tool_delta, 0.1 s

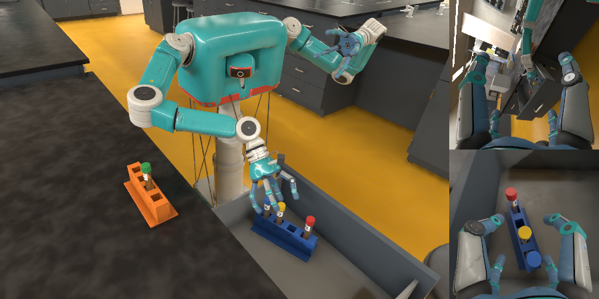R 148 570 565, 39 71 -58, -87 49 1, 93, tips 0 -49 124, 48 0 124, 0 57 124, -57 0 124. L 357 290 958, -78 21 -59, -51 32 80, 126, tips 0 73 123, 73 0 123, 0 -73 123, -73 0 123. Camera 1440, 0 57 82, 100 0 0

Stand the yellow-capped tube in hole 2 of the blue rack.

R517485475500500500533t500477500i525500499m500516499r484500499 L500500500
